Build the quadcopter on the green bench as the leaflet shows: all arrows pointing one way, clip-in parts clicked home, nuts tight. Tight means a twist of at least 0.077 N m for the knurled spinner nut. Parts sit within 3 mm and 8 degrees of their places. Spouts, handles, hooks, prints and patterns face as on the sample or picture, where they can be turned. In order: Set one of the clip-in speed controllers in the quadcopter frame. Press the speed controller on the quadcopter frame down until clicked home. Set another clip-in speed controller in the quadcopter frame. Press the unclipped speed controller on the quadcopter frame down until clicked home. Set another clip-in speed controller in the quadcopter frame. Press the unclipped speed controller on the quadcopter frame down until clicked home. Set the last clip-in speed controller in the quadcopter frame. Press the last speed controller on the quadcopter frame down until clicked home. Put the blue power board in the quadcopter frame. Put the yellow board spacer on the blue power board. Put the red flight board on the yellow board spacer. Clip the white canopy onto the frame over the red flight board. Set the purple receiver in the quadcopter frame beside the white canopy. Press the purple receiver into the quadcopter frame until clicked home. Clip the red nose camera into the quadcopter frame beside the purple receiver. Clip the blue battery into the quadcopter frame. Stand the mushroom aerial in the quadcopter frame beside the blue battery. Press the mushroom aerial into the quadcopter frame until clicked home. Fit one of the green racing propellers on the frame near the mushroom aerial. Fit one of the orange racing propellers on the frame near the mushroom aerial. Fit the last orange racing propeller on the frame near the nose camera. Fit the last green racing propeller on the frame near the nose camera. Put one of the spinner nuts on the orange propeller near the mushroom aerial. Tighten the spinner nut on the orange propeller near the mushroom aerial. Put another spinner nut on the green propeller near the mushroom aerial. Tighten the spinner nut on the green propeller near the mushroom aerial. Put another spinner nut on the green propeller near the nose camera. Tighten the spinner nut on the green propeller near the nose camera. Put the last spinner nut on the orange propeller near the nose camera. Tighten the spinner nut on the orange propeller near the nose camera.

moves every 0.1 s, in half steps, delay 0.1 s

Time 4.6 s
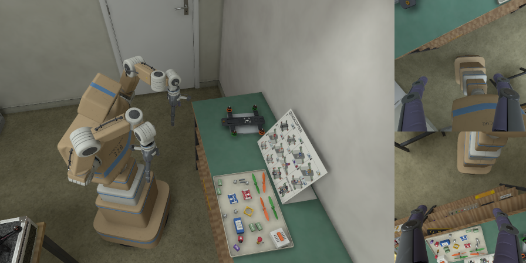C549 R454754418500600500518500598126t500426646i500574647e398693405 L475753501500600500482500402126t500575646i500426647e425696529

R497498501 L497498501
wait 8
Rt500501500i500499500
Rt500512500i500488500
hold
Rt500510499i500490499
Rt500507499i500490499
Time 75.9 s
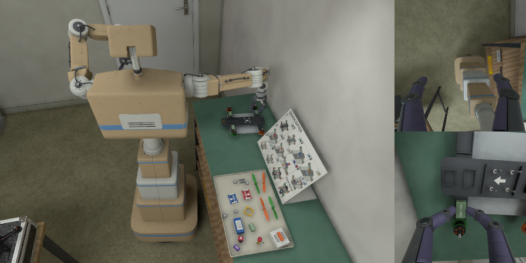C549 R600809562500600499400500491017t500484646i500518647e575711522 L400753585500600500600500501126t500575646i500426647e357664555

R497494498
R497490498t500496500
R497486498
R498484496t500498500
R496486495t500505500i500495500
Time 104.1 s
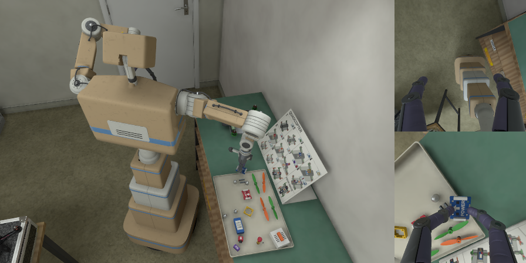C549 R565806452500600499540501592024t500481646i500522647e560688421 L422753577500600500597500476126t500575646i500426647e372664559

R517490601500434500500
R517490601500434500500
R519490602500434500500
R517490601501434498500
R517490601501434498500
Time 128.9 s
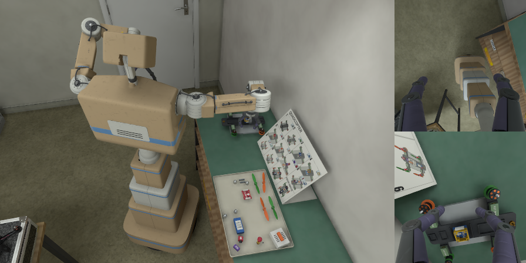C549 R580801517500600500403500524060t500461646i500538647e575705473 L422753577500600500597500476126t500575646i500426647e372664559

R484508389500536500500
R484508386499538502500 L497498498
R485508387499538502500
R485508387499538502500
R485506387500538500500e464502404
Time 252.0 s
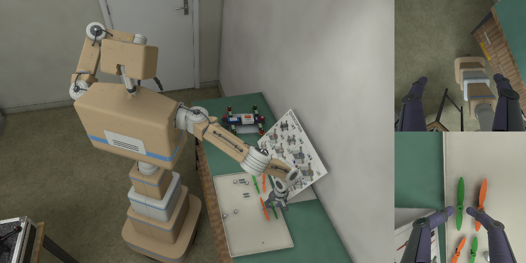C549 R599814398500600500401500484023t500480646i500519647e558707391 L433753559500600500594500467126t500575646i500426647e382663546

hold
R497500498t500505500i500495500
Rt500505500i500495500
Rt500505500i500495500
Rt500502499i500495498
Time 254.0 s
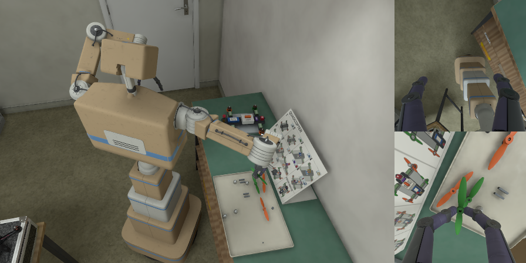C549 R584806440501600500422500437010t500486646i500513646e565702399 L433753559500600500594500467126t500575646i500426647e382663546

R462486608500460500500
R463484610500460500500
R463482610501460503500
R462482608502460501500
R461482609500460500500
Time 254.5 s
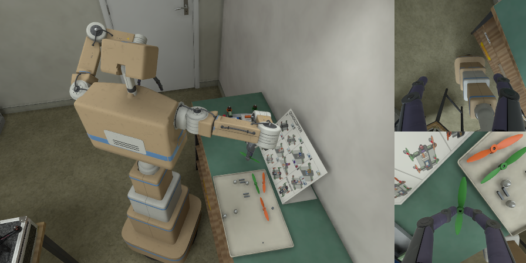C549 R575802469500600500449500414010t500486646i500513646e574704420 L433753559500600500594500467126t500575646i500426647e382663546

R462482608500460500500e511496616
R462480608500460500500
R465478607501460498500
R462482603500462500500
R465484595502464501500
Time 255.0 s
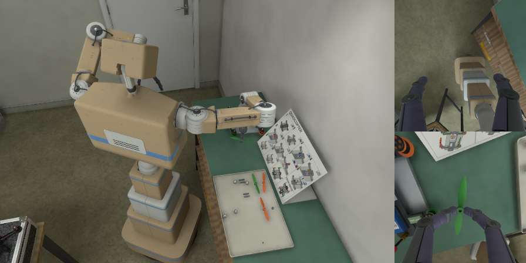C549 R566798498500600500484500401010t500486646i500513646e576703449 L433753559500600500594500467126t500575646i500426647e382663546

R470488582502470501500
R476498567503476499500
R479508551501482498500
R488514528501490498500
R493514512
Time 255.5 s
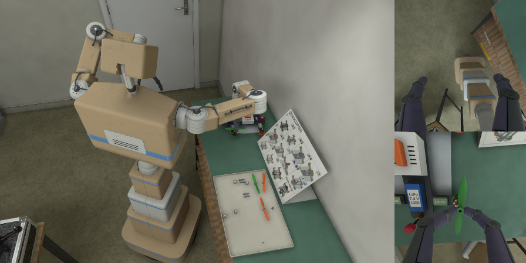C549 R560798516500600500507500400010t500486646i500513646e570703468 L433753559500600500594500467126t500575646i500426647e382663546

R496508502500498500500
hold
hold
hold
R498500496500498500500
R498504496500492500500
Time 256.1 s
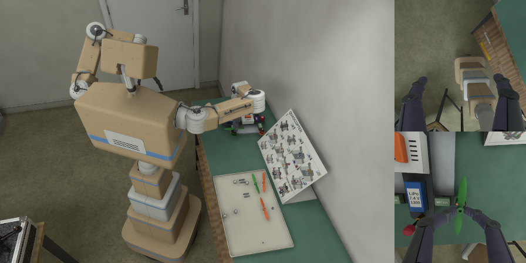C549 R559800517500600500508500400010t500486646i500513646e569705471 L433753559500600500594500467126t500575646i500426647e382663546

R499506497501490498500
R498506499
R497506498
R497506498
R497506498
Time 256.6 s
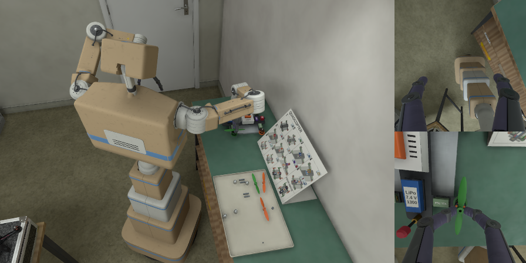C549 R560803517500600500513500401010t500486646i500513646e569706471 L433753559500600500594500467126t500575646i500426647e382663546

R497508498
R497506498
hold
hold
hold
R498496499500498500500t500503499i500495499
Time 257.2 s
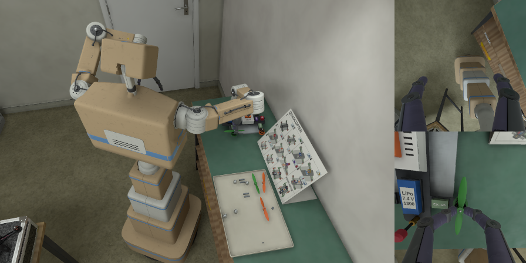C549 R559805517500600500513500401010t500486646i500513646e568707472 L433753559500600500594500467126t500575646i500426647e382663546

Rt500499500i500499500
Rt500498500i500502500
R497492498t500496500i500504500
R497480498t500495500i500506500
R499466495t500497500i500504500
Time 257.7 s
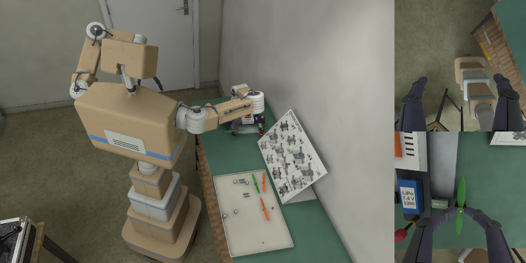C549 R560805517500600500514500401015t500484646i500516647e568707472 L433753559500600500594500467126t500575646i500426647e382663546

R500460484500504500500t500498500
R504462470500508500500e513476478
R509478445500516500500
R516494421500524500500
R520508403500532500500
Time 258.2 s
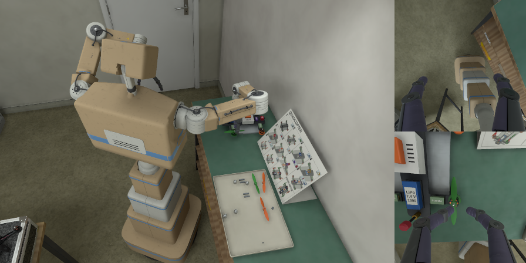C549 R561797511500600500508500400023t500480646i500519647e572702464 L433753559500600500594500467126t500575646i500426647e382663546

R521512394500538500500
R523514386499542502500
R522514388499542502500
R523514386500542500500
R523512386498542499500
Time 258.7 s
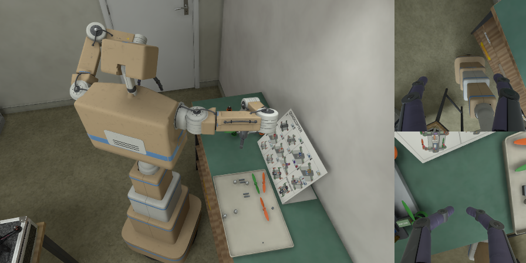C549 R567801484500600500474500403023t500480646i500520647e576704438 L433753559500600500594500467126t500575646i500426647e382663546

R524512384498544499500
R524510389500542500500
R524508389500542500500
R523508386500542500500e458496410
R523508386500542500500e453500414
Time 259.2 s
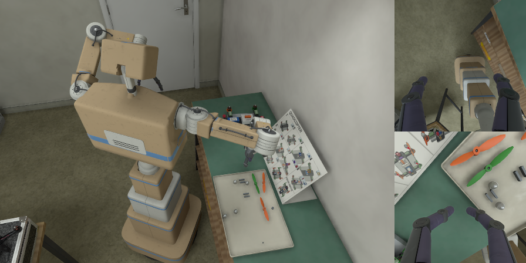C549 R574804454500600500440500420023t500480646i500520647e570703410 L433753559500600500594500467126t500575646i500426647e382663546

R523508386500542500500
R523506386498544499500
R524506384498544499500
R524504389500542500500e458496452
R523504390500542500500e462502459
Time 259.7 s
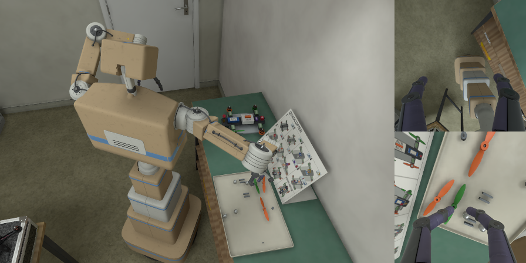C549 R581807425500600500414500449023t500480646i500520647e558702390 L433753559500600500594500467126t500575646i500426647e382663546

R521502401500538500500
R518502411498534499500
R514506429499526497500
R509510445498520499500
R507512465
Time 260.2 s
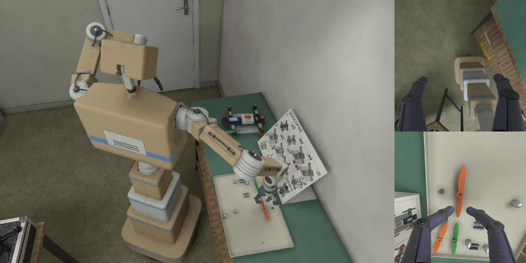C549 R587809400500600500402500479023t500480646i500520647e550702383 L433753559500600500594500467126t500575646i500426647e382663546

R504512481500504500500
R500506493
hold
hold
hold
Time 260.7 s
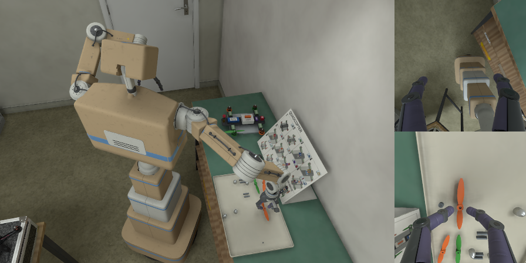C549 R588812395499600500401500485023t500480646i500520647e550703383 L433753559500600500594500467126t500575646i500426647e382663546

hold
hold
R497498501
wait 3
R497508501
R498518503
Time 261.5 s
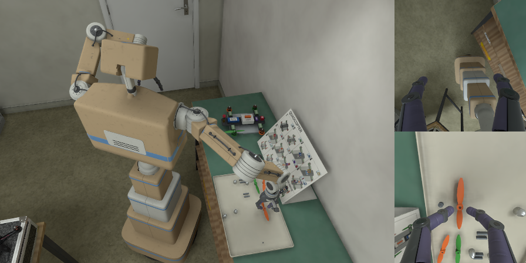C549 R588812395500600500401500485023t500480646i500520647e550703383 L433753559500600500594500467126t500575646i500426647e382663546

R498520503
R499514502t500505500i500494500
R498506499
Rt500505500i500494500
R497498498t500505500i500494500
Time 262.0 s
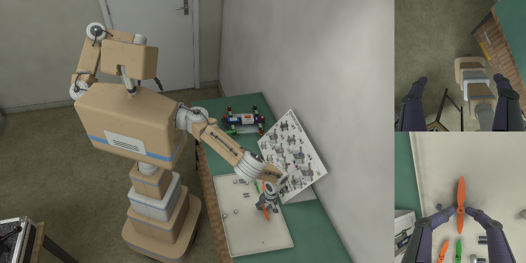C549 R588816396499600500401499485016t500483646i500516647e552706384 L433753559500600500594500467126t500575646i500426647e382663546

Rt500503500i500499500
Rt500503498i500494497
Rt500506497i500489495
R497496498
R497484501e490498494
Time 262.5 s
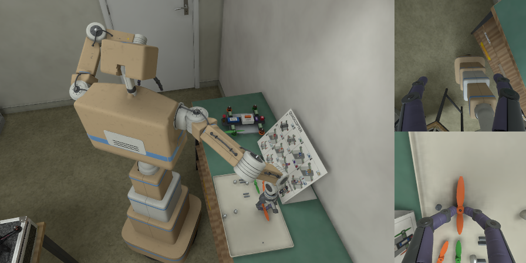C549 R588816396500600500401500485011t500486646i500513647e552706384 L433753559500600500594500467126t500575646i500426647e382663546

R492470505t500506498e492492490
R484466519
R473470533t500505498i500492497
R465474547t500503499i500495499
R460480553
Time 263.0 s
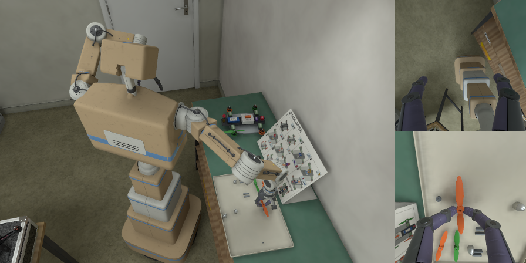C549 R585811400500600500401500485010t500486646i500513646e549703382 L433753559500600500594500467126t500575646i500426647e382663546

R462484549500500500500
R470486538
R478488529
R485492517
R490494508
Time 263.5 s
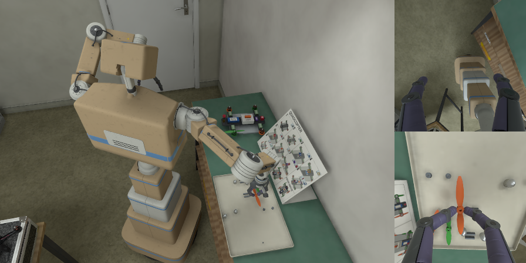C549 R578807411500600500401500485011t500486646i500513647e549702382 L433753559500600500594500467126t500575646i500426647e382663546

hold
hold
R498498499
B500500501
B504501510
B510502527
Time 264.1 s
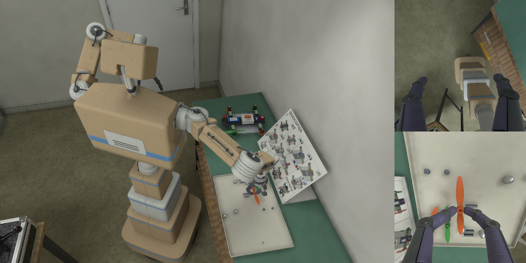C549 R577807412500600500401500485011t500486646i500513647e549701382 L433753559500600500594500467126t500575646i500426647e382663546

B517503544
B522504556
B524505562
B522504558
B519504549
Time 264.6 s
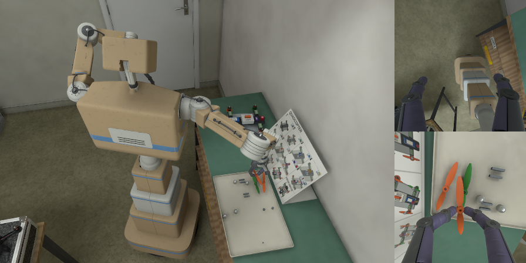C549 R583807445500600500405500469011t500486646i500513647e561701410 L418753566500600500598500482126t500575646i500426647e370663546

B513503534
hold
hold
hold
hold
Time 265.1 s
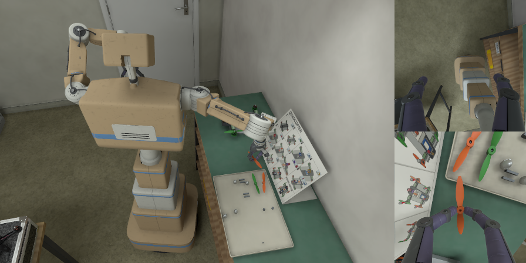C549 R584807465500600500408500460011t500486646i500513647e565701428 L407753569500600500600500493126t500575646i500426647e361663544

hold
hold
hold
hold
hold
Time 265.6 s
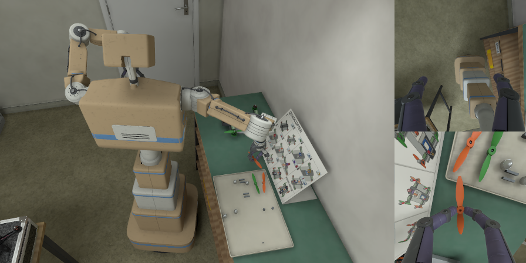C549 R584807465500600500409500460011t500486646i500513647e565701428 L407753569500600500600500492126t500575646i500426647e362663544

hold
R497496501
R495494513500498500500
R490490529500494500500
R484484551501486498500
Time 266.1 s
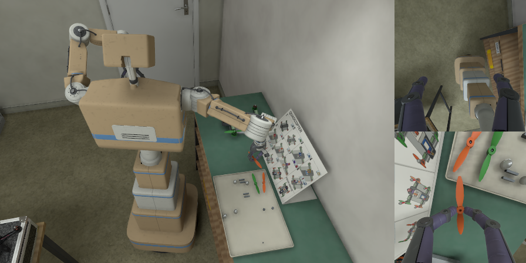C549 R584807466500600500409500459011t500486646i500513647e566701428 L407753569500600500600500492126t500575646i500426647e362663544

R477480570501480498500
R472476590500472500500e537504564
R471474601500468500500e539510576
R470472606500466500500e537508587
R469472607500464500500e533508594
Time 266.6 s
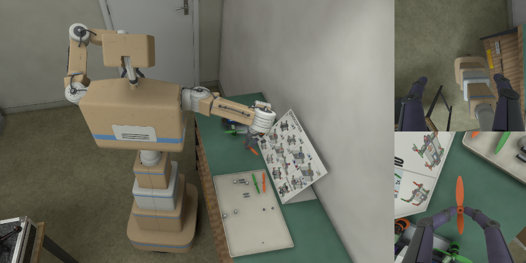C549 R579802486500600500419500442011t500486646i500513647e573702441 L407753569500600500600500492126t500575646i500426647e362663544

R469472607500462500500
R469472605500464500500
R468472606500464500500
R468474609500462500500
R469476607502462501500
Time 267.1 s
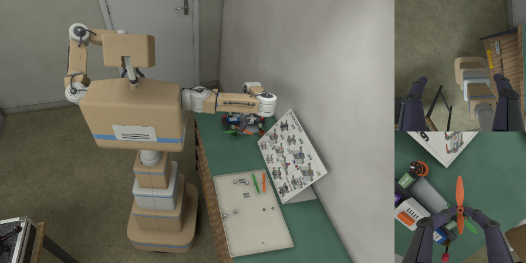C549 R571796514500600500442500418011t500486646i500513647e579703467 L407753569500600500600500492126t500575646i500426647e362663544

R468476606502464501500
R468480606500464500500e478492612
R468486609501464498500e470488614
R469494607501464498500e457488609
R470502603501464498500e450488608
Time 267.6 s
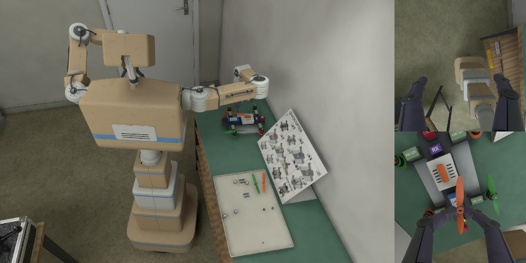C549 R563791543500600500473500404011t500486646i500513647e575702496 L407753569500600500600500492126t500575646i500426647e362663544

R470512594503466499500
R477520579503468499500i500493497
R482526559502476501500t500504499i500492497
R486528543500482500500t500505498i500491496
R491524523501490498500t500506498i500491496
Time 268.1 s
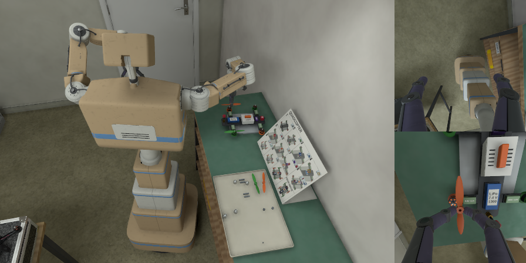C549 R557796567500600500501500400011t500485646i500513647e562702518 L407753569500600500600500492126t500575646i500426647e362663544

R495516509t500505498i500492497
R497508501503498499500i500494497
Rt500503499i500496499
hold
hold
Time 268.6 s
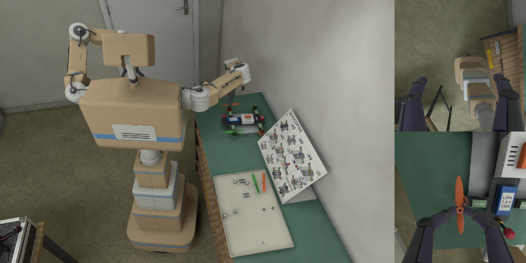C549 R556800571500600500507500400011t500485646i500513646e559705522 L407753569500600500600500492126t500575646i500426647e362663544

R498498496500506500500i500494498
R497502494500512500500
R497506494500514500500
R498508496
R497508498
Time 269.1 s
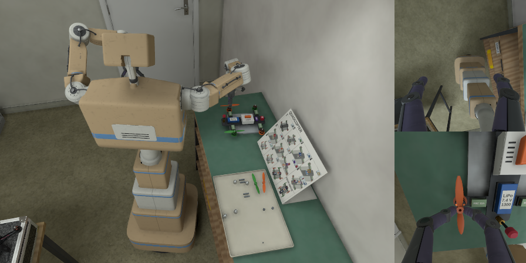C549 R556801570500600500500500400011t500485646i500513647e559706522 L407753569500600500600500492126t500575646i500426647e362663544

R497506498
R498506496
R498506496
R498504496
hold
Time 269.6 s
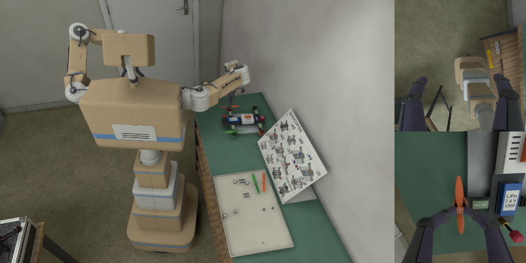C549 R556804570500600500499500400011t500485646i500513647e558707522 L407753569500600500600500492126t500575646i500426647e362663544

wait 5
R498496496
hold
hold
Ri500496498
R498494496t500501500i500499500
R498494496500498500500t500499500i500501500
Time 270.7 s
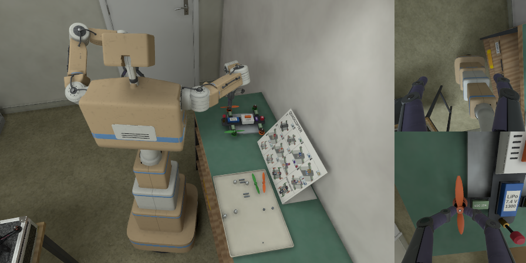C549 R556805570500600500499500400011t500485646i500513647e558708522 L407753569500600500600500492126t500575646i500426647e362663544

R497492498t500497500i500503500
R497482498t500495500i500505500
R499468495t500499500i500502500
R500460484500504500500t500498500i500504500
R503462472500510500500
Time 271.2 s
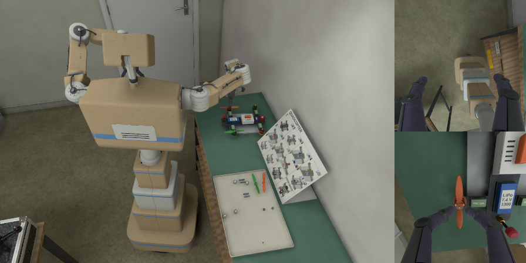C549 R556800570500600500500500400019t500481646i500517647e559706522 L407753569500600500600500492126t500575646i500426647e362663544

R512476449498516499500
R518488427500522500500
R523496407500532500500
R525500394500538500500
R526500390500542500500
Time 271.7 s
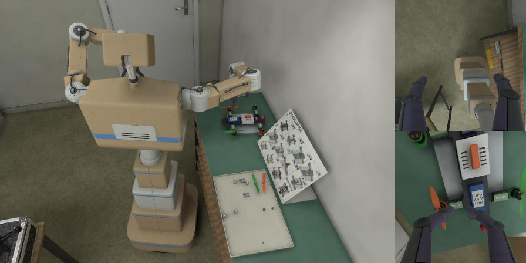C549 R560797553500600501479501402023t500480646i500520647e570703507 L407753569500600500600500492126t500575646i500426647e362663544

R526500390499546502500
R526500392499546502500
R526502392497544501500
R527502388498546499500
R527502391500546500500
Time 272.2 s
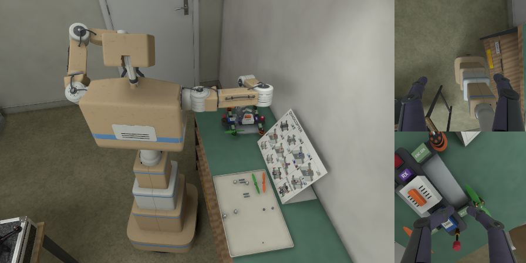C549 R568798524500600500442500418023t500480646i500520647e579704480 L407753569500600500600500492126t500575646i500426647e362663544

R525502394500546500500e496498400
R526506390497546501500e487500397
R524510393499544502500e479502402
R526512392500546500500e474496403
R526512392500546500500e468492412
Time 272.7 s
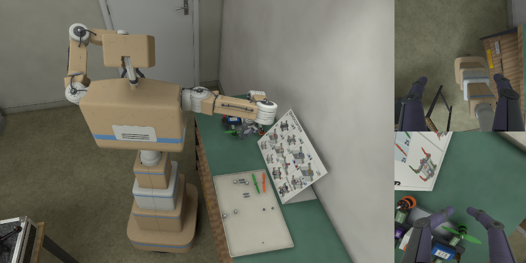C549 R575800496500600500414500449023t500480646i500520647e577703452 L407752569500600500600500492126t500575646i500426647e362663544

R526512392498546499500e463498418
R526512392498546499500
R526512392500546500500
R526510390500546500500
R526510390500546500500e456500444
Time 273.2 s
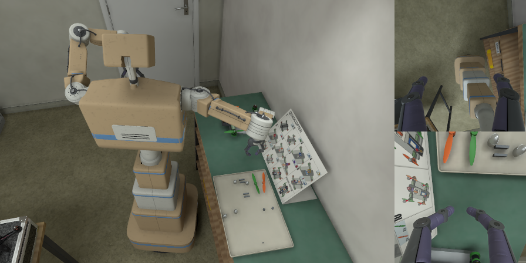C549 R583804468500600500401500489023t500480646i500520647e567702430 L407753569500600500600500492126t500575646i500426647e362663544

R525510394501544498500e457506447
R523512398501544498500e462506459
R523510407498540499500e476504474
R523508421498532499500e484510484
R524510440498524499500e494514494
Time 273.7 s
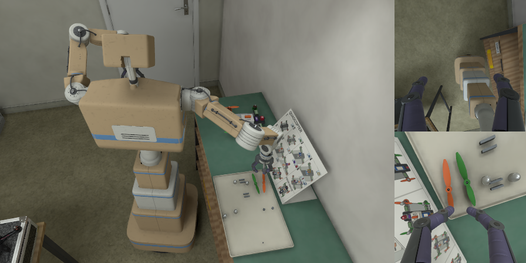C549 R590807442500600500404500527023t500480646i500520647e556702418 L407753569500600500600500492126t500575646i500426647e362663544

R520514454500516500500
R513514470500510500500
R505512484
R501506494
hold
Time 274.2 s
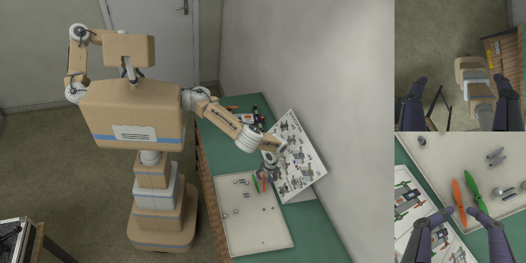C549 R594811433499600500407499538023t500480646i500520647e556705417 L407753569500600500600500492126t500575646i500426647e362663544

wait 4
R498498499
hold
hold
R498498499
hold
R498500499
R497508501
R496518502
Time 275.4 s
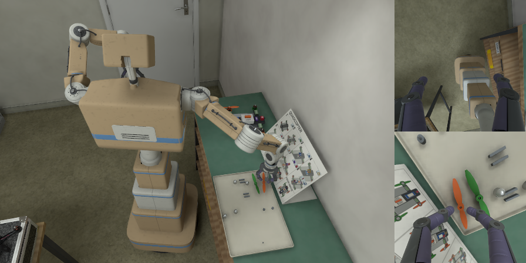C549 R594812433500600500407500538023t500480646i500520647e556706418 L407753569500600500600500492126t500575646i500426647e362663544

R497520501
R497514501t500506500i500494500
R498506499
Rt500506500i500494500
Rt500506500i500494500
